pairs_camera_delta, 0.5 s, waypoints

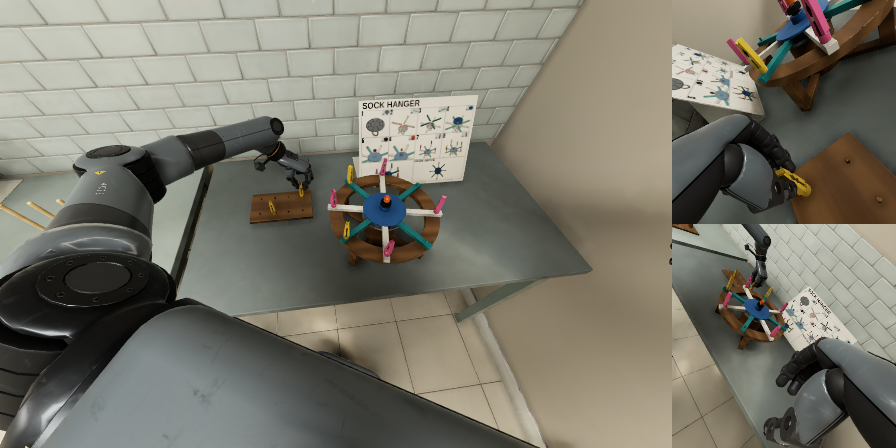R 521 65 314, 0 58 82, -53 -69 49, 38, tips 17 20 124, 26 74 124, 6 74 124, -13 40 67. L -125 -137 808, -2 58 81, -99 9 -9, 5, tips 16 -36 123, 25 -59 125, 6 -57 124, -13 -40 63. Base. Camera 1445, 0 -58 -81

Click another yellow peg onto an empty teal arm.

R: position x=+0 y=+0 z=+0 grip=+1 thumb thumb_x=+0 thumb_y=-1 thumb_z=+0 index index_x=+0 index_y=+0 index_z=+0 middle middle_x=+0 middle_y=+0 middle_z=+0 ring ring_x=+0 ring_y=+0 ring_z=+0 | L: position x=+0 y=-10 z=-14 grip=-5 thumb thumb_x=+4 thumb_y=-19 thumb_z=-7 index index_x=-1 index_y=+13 index_z=-5 middle middle_x=+0 middle_y=+6 middle_z=-3 ring ring_x=+0 ring_y=-1 ring_z=-5 | base forward=+0 left=+0 turn_left=+0.0
